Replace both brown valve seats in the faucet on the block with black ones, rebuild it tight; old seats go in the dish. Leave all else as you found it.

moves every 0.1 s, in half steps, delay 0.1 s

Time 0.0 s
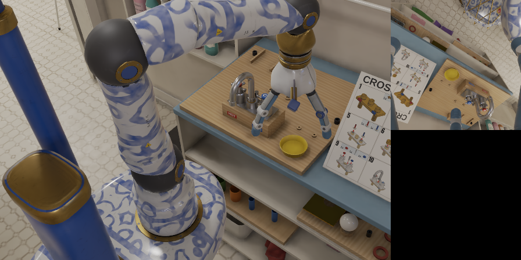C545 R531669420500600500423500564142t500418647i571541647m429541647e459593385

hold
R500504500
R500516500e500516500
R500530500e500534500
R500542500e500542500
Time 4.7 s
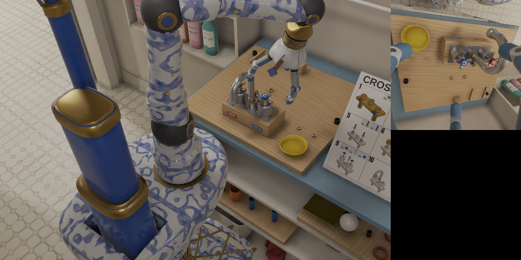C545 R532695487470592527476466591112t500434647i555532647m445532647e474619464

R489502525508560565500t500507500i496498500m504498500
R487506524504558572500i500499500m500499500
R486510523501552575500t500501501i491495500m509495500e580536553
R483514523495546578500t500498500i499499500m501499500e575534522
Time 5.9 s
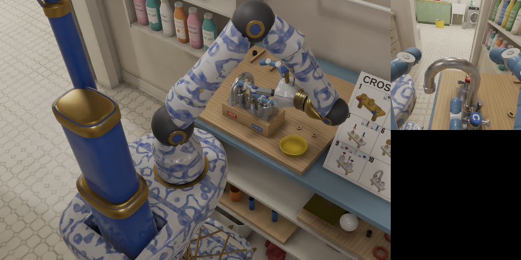C545 R519709501427502568561547564096t500444647i548527647m452528647e520642469

R497508500
hold
R500500500500500500500
hold
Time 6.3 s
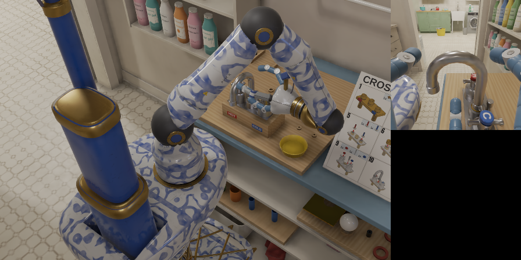C545 R518711501427500569559550563096t500444647i548528647m452528647e521643469

R499498501t500504500i498499500m502499500
R490498510500498500500t500506500i493496500m507496500e494494494
R480498520i492496500m508495500e493490487
R477498523t500503500i496498500m504498500e492490483
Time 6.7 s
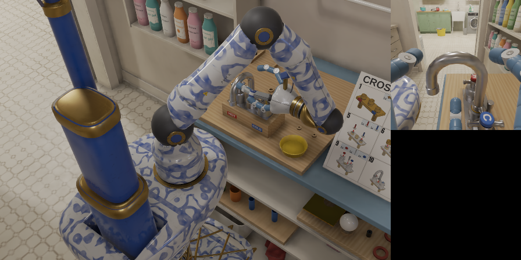C545 R516711503427500568559551563087t500448647i545525647m455525647e520642467

R480498520t500504500i497498500m503498500e492490486
R486500511500500500500t500504500e494494491
R491500506i495497499m505498499
Rt500510498i486492497m514492497
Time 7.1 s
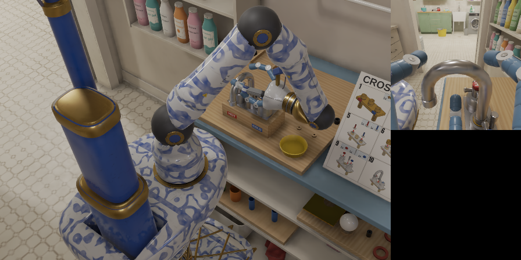C545 R512711507427499568558550564078t500452647i541523647m459523647e519640465

Rt500501500i500501500m500501500
Ri504503501m496502501
Ri507504501
hold
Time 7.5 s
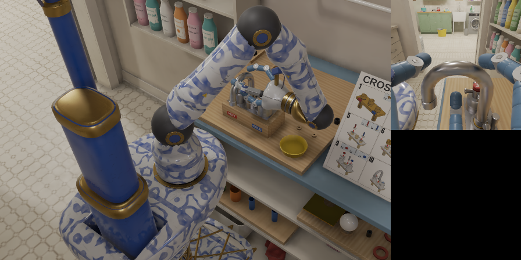C545 R512711507427500568559550563073t500455647i538522647m462522647e519640465

Rt500503500i497498500m503498500
R501500501t500505500m505498500
Rt500505500i496498500m505498500
Rt500505500i496497500m505497500
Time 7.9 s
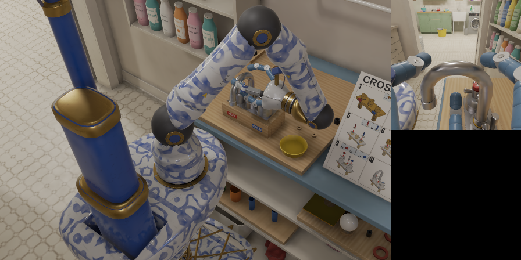C545 R512711507427500568559550564067t500458647i537521647m464521647e519640465

Rt500505500i496497500m505497500
Rt500505500i496497500m505497500
Rt500505500i495498500m505497500
Rt500505500i495498500m505497500
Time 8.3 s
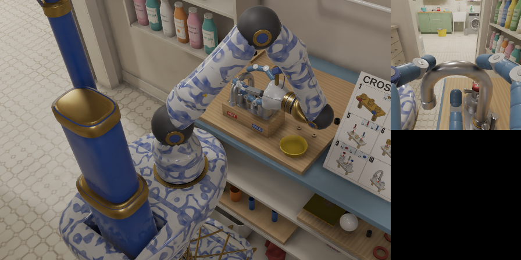C545 R512711507427500568559550563055t500464647i532518647m470517647e519640465

Rt500505500i495498500m505497500
Rt500500499i499500500m505497500
Rm505497500
Rm505497500
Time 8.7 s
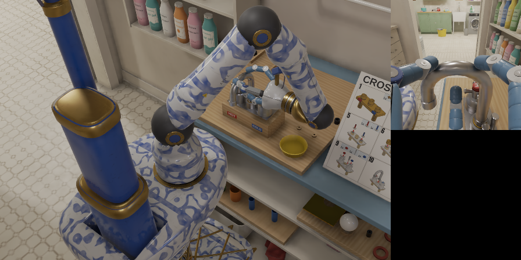C545 R512711507427500568559550563049t500465646i531518647m476514647e519640465

Ri500500499m505497499
Rt500499501m505497500
Rm505497500
hold
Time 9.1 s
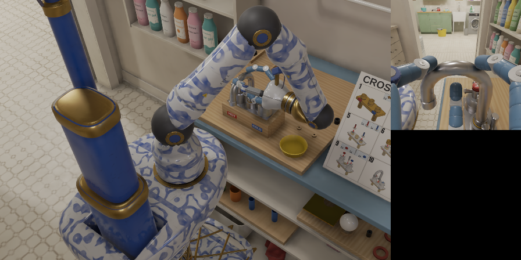C545 R512711507427500568559550563046t500464647i531518646m482511647e519640465

Rm505497500
Rm505497500
Rm505497500
Rm505497499
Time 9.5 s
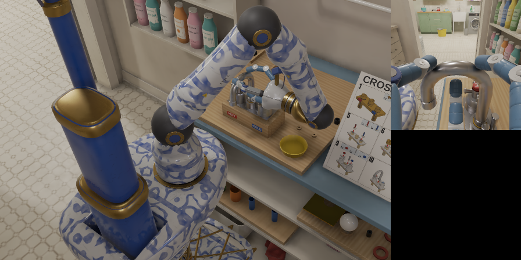C545 R512711507427500568559550564042t500464647i531518646m487508647e519640465

Rm505497499
Rm505497500
hold
Rm504498500
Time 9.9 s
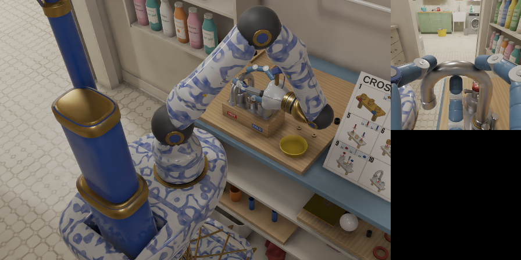C545 R512711507427500568559550564038t500464647i531518646m492505647e519640465

Rt500502499m501499499
Rt500514496i485491495m514492490
Rt500525490i471483486m526485477
R500500500t500531486i463479479m532481468
Ri465482480
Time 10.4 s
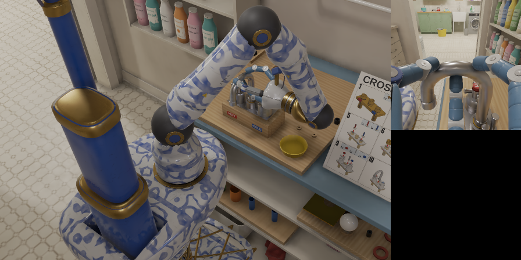C545 R512711507427499568559550564030t500468646i528514645m495503645e519640466

R499498501500504500500
R496496501500510500500i466484481
R494494503501514499500
R493492504501516499500m531481470
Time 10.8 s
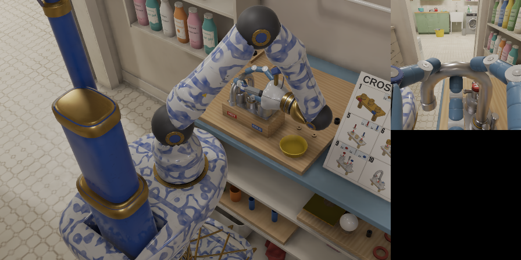C545 R512710507430499572562550560028t500470645i526513645m495504645e517639464

R491490506500516500500
R493490507500516500500t500525489i468487482
R493490507500514500500m532478468
R494486506500512500500
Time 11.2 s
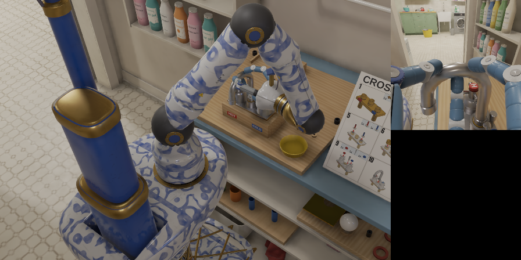C545 R511709508439500579568550553026t500473644i524512645m494506646e514636463

R494480506500508500500i468490482
R494472506t500521490m533476466
R497472503t500518492i479490487m535475465
R500474500t500514494i490489493m517492486
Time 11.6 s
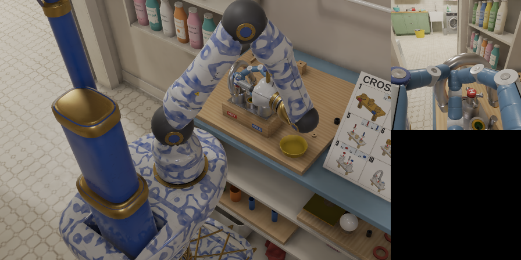C545 R510705509442500582571550550009t500490637i500507634m517488625e509632462

R500484500t500509497i495492498m499503509
Rt500486509i518505515m471519530
R501500499t500492509i517504515
Rt500499507i513502511
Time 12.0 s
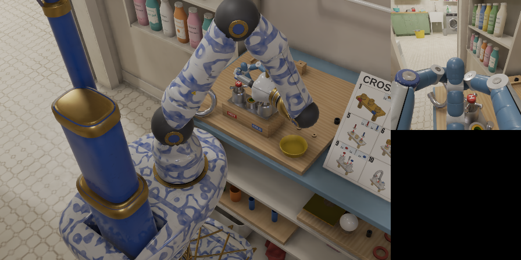C545 R510702509442500582571550550008t500487643i504506641m513491635e507631462

R500500500t500483506i501497502
Rt500450500i496496500
Rt500457498i495497499
Rt500468496i495497500
